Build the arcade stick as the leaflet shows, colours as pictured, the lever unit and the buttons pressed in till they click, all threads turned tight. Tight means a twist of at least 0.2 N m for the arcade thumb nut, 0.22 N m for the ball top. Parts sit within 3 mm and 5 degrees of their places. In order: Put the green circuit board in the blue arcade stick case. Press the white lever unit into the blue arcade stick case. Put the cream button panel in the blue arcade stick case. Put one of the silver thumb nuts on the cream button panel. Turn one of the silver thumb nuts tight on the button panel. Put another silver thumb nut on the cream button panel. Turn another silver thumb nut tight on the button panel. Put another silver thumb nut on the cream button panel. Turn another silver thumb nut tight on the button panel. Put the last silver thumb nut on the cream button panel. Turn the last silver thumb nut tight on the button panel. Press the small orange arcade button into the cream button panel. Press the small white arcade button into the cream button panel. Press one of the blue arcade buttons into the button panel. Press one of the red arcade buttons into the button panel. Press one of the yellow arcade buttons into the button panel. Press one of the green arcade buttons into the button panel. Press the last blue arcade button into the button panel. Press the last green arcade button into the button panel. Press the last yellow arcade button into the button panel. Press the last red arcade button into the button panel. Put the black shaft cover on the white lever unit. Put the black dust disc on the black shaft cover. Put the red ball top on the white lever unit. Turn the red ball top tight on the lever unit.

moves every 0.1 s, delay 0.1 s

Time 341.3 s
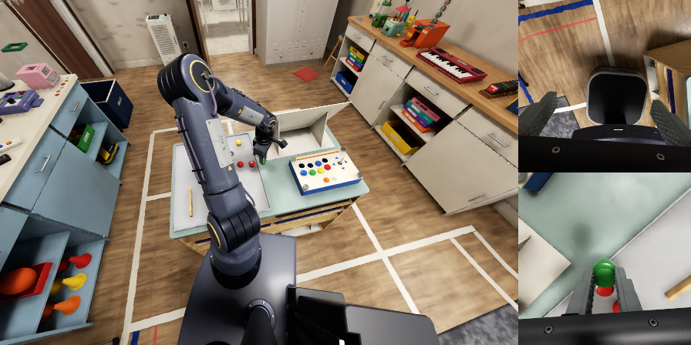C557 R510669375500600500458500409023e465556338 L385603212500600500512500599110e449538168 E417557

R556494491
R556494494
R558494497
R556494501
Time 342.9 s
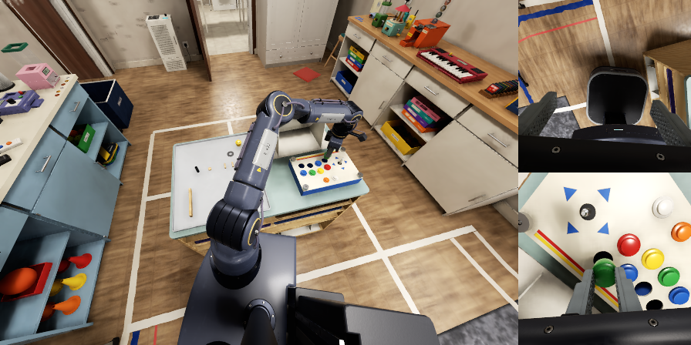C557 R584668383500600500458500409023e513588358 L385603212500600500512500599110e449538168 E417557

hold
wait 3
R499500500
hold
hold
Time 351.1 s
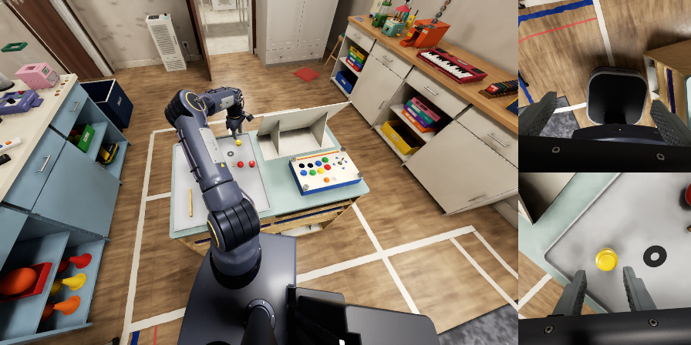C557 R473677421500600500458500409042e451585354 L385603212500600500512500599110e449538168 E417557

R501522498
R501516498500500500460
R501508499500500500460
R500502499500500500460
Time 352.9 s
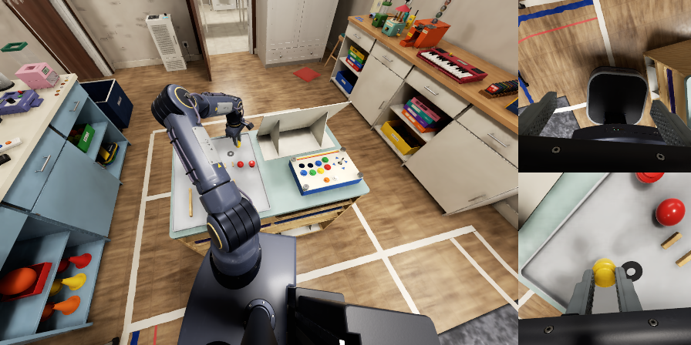C557 R474677407500600501458501409023e447576346 L385603212500600500512500599110e450538168 E417557

R520487449
R527487453
R537488460
R543489468
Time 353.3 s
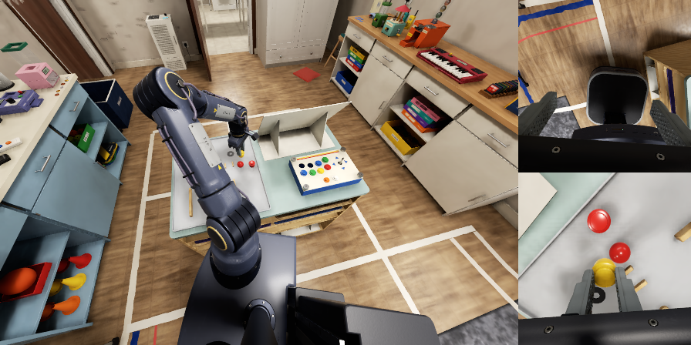C557 R481671387500600501458501409023e451561336 L385603212500600500512500599110e449538168 E417557

R548490478
R552491485
R555492491e522502513
R556493495
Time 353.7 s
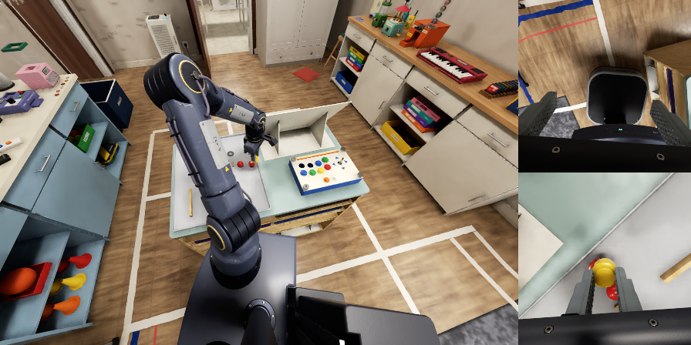C557 R500667377500600501458500409023e462555335 L385603212500600500512500599110e449538168 E417557

R555494498
R555494498
R556494498
R555494498
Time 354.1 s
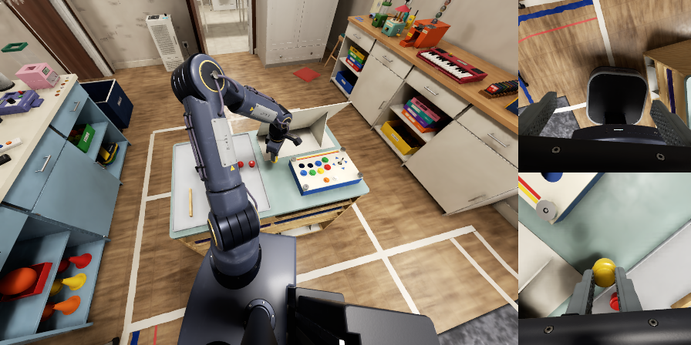C557 R523665375500600500458500409023e471558342 L385603212500600500512500599110e449538168 E417557

R556494498
R552495498
R542501498
R532508498
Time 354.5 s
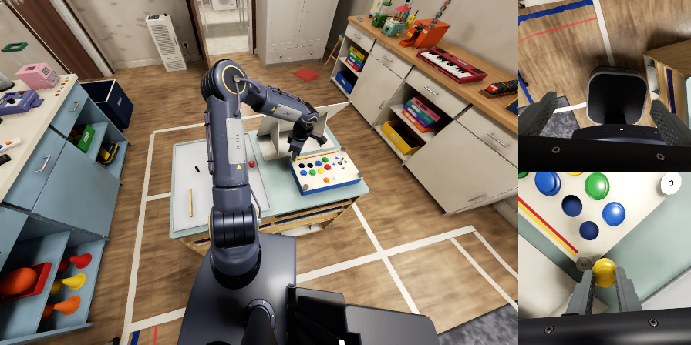C557 R545663375500600500458500409023e483565350 L385603212500600500512500599110e449538168 E417557

R518512498
R509513499
R502508499
hold
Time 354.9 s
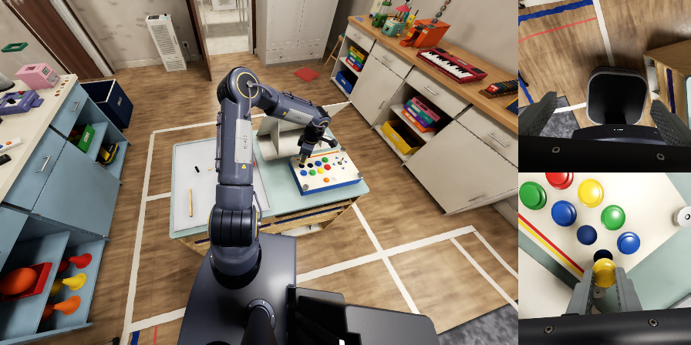C557 R554668374500600500458500409023e489571354 L385603212500600500512500599110e449538168 E417557

hold
hold
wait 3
R500500500
hold
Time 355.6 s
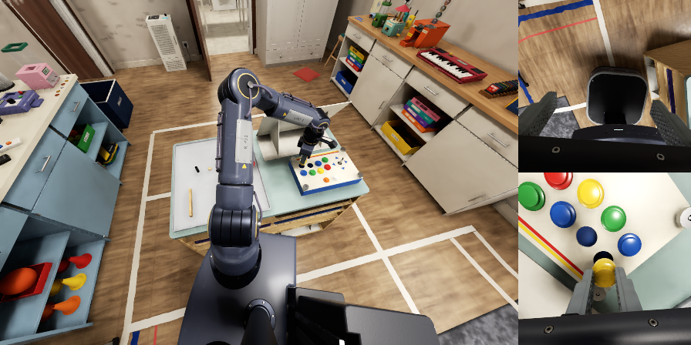C557 R554669374500600500458500409023e489571354 L385603212500600500512500599110e449538168 E417557

hold
hold
R501505499
R502511499
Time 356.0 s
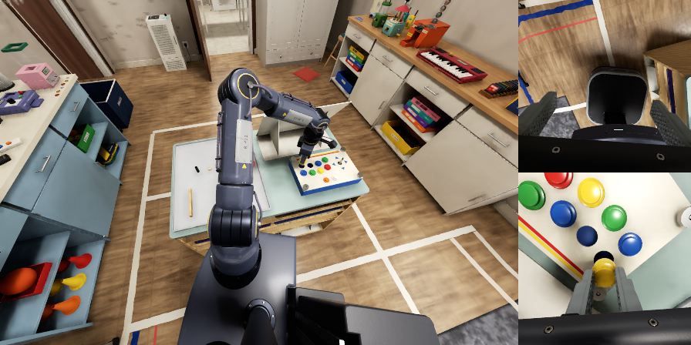C557 R554669375500600500458500409023e489571354 L385603212500600500512500599110e449538168 E417557

R502515500
R501515500
R500515499
R500516499
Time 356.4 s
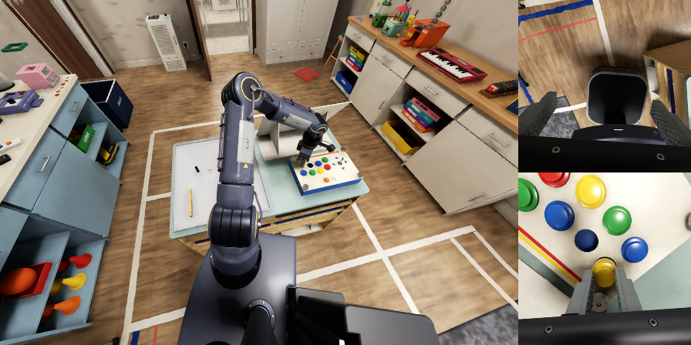C557 R554675375500600500458500409023e490574356 L385603212500600500512500599110e449538168 E417557

R501514499
R500512499
R500508499
hold
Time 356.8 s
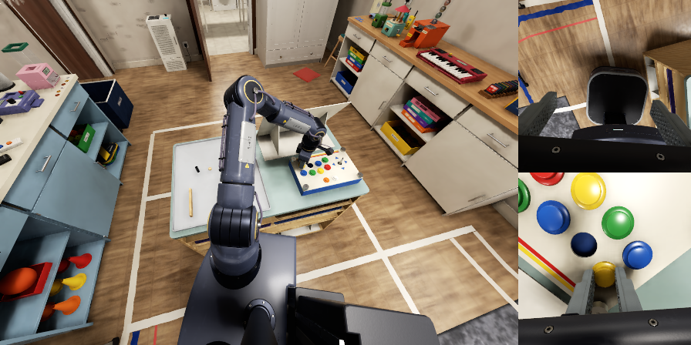C557 R555679375500600501458501409023e492577358 L385603213500600500512500599110e449538168 E417557

R500506499
R500503499
R500500499
R500497499
R500496499
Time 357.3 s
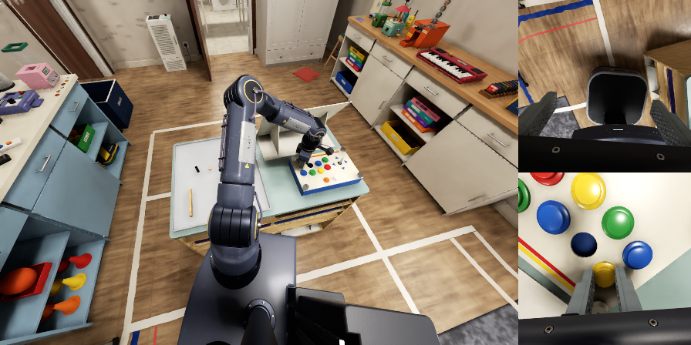C557 R554679375500600500458500409023e492577358 L385603212500600500512500599110e449538168 E417557

hold
hold
R500498499500500500510
R500499499500500500509
hold
